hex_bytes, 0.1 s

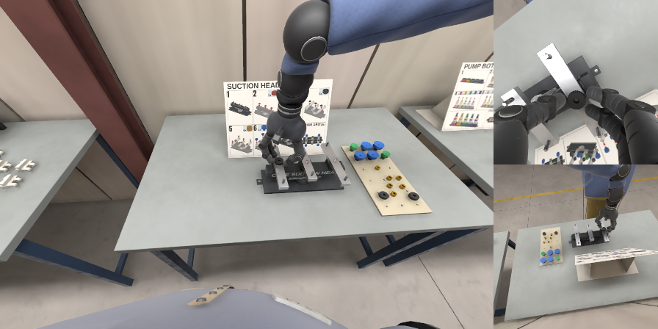R 109 444 411, 0 100 0, -85 0 52, 30, tips 0 -27 177, 15 25 178, -15 26 179. Base. Camera 577, 0 76 66, 100 0 0

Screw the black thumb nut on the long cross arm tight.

7FA7FD8007FB7FE5A1CD3800800800800800800800800800800800800
